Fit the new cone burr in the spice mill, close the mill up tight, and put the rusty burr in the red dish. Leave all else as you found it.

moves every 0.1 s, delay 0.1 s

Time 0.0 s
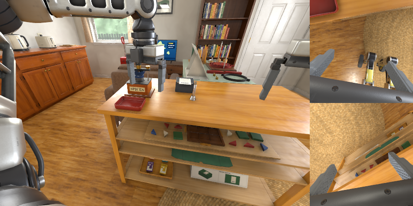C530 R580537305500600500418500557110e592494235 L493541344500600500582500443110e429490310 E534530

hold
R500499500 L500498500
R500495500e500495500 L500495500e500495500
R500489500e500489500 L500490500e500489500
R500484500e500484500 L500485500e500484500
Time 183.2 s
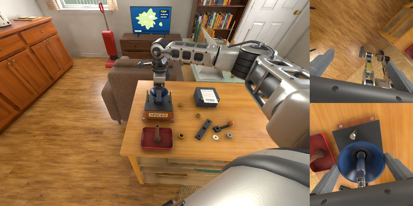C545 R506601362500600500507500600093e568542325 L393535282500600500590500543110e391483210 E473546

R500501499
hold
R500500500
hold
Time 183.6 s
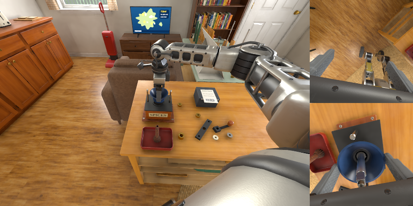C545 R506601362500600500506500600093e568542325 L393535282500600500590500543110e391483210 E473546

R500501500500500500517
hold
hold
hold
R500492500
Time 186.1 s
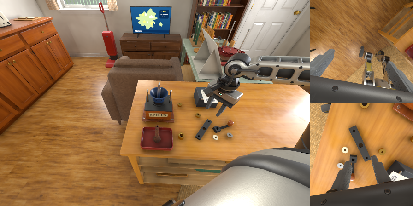C545 R565609332500600500437500577042e615532286 L393535282500600500590500543110e391483210 E473546

R500548500500490500500
R499536500500493500500
R500525500500496500500
R500514500501497500500
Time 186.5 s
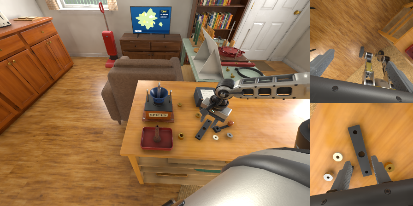C545 R565628331500600500427500569042e612536292 L393535282500600500590500543110e391483210 E473546

hold
R500501500500500500500
hold
hold
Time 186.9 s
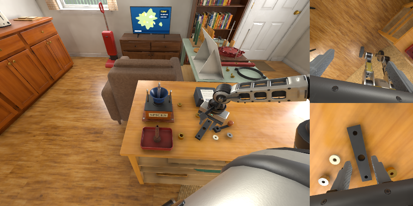C545 R565630332500600500426500567042e612536293 L393535282500600500590500543110e391483210 E473546

R499508500
R499517500
R500519500
R500514500
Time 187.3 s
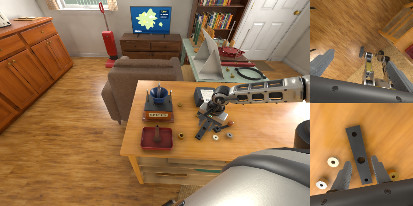C545 R565635332500600500426500567042e610539295 L393535282500600500590500543110e391483210 E473546

R501507500
R500502500
hold
R500500499500500500475
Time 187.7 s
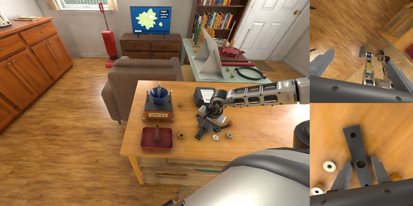C545 R565638332500600500426500567042e610539295 L393535282500600500590500543110e391483210 E473546

hold
R500500500
hold
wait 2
R500485500500502500500
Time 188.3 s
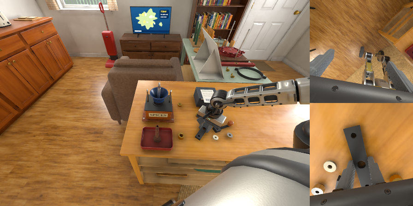C545 R565638332500600500426500567028e610539295 L393535282500600500590500543110e391483210 E473546

R500467500500504500500
R500449501500508500500
R500438501500511500500
R498432501500513500500
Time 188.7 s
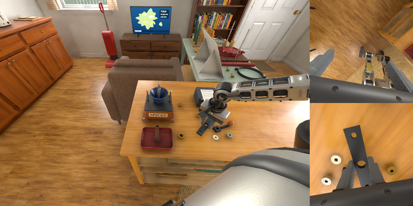C545 R565622332500600500432500574028e614533288 L393535282500600500590500543110e391483210 E473546

R496432501500514500500
R489433505500515500500
R480437510500517500500
R468445516500518500500
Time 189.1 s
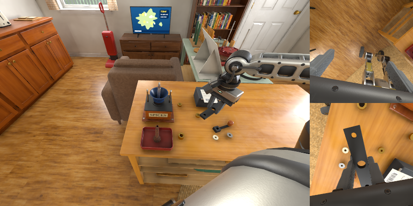C545 R562592333500600501450500586028e615530287 L393535282500600500590500543110e391483210 E473546

R457455522500518500500
R447468526500517500500e462508553
R442480528500516500500e453505552
R440490529500514500500e448503547
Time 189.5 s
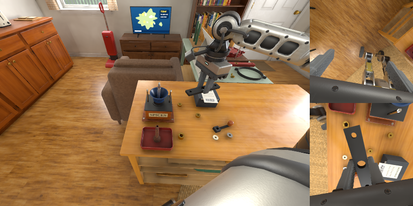C545 R542575343500600500474500597028e599534308 L393535282500600500590500543110e391483210 E473546

R439497529500513501500
R438499530501513501500
R441502528501513500500
R456514521501512500500
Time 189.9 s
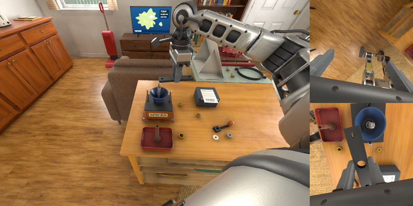C545 R516573356500600499494501600028e574535324 L393534282500600500590500543110e391483210 E473546

R474525514501510501500
R489527507501506501500
R498521502
R500512500
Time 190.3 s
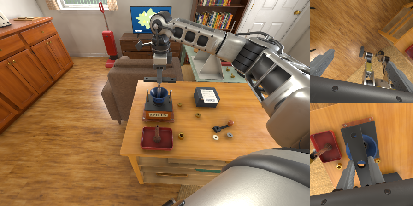C546 R506583361500600500507500600028e568539326 L393534282500600500590500543110e391483210 E473546

hold
hold
hold
R500500500
R500503500
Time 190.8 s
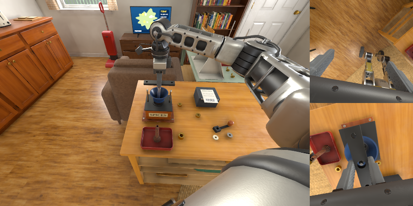C545 R506585361500600500506500600028e568539326 L393534282500600500590500543110e391483210 E473546

R500505500500501500500
R500505499
R500504500500500500500
R501504500
